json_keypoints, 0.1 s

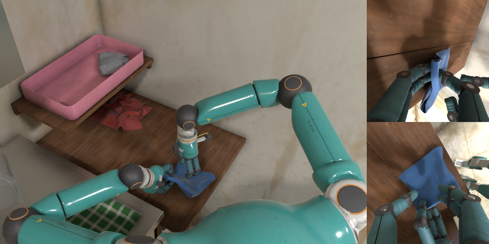R 465 16 906, 5 -2 -100, -98 -19 -4, 40, tips 0 -29 146, 12 28 146, -12 28 147. L 461 78 852, 37 -55 -75, 51 -55 66, 2, tips 0 23 144, 12 5 145, -12 4 145. Base. Camera -289 255 1848, 70 -21 -68, -27 -96 2
{"right": {"points": [459.5, 18.0, 1025.4, 494.6, 21.6, 906.9, 435.6, 10.2, 904.3], "thumb": [0.0, -29.2, 145.7], "index": [11.5, 27.9, 146.3], "middle": [-11.5, 28.1, 146.7]}, "left": {"points": [416.8, 143.7, 942.5, 466.7, 72.0, 859.5, 455.4, 84.1, 845.1], "thumb": [0.0, 23.4, 144.1], "index": [11.5, 4.7, 144.5], "middle": [-11.5, 4.1, 144.8]}, "base": [0.0, 0.0, 0.000]}

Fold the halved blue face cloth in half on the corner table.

{"right": {"points": [486.2, 15.0, 1014.0, 507.9, 27.0, 892.8, 452.2, 4.6, 895.5], "thumb": [0.0, -29.1, 145.8], "index": [11.5, 28.1, 146.2]}, "left": {"points": [416.3, 144.2, 940.8, 466.2, 72.5, 858.0, 456.0, 83.5, 844.8], "thumb": [0.0, 13.0, 140.6], "index": [11.5, 11.1, 141.3], "middle": [-11.5, 10.9, 140.8]}, "base": [0.1, -0.1, 0.000]}
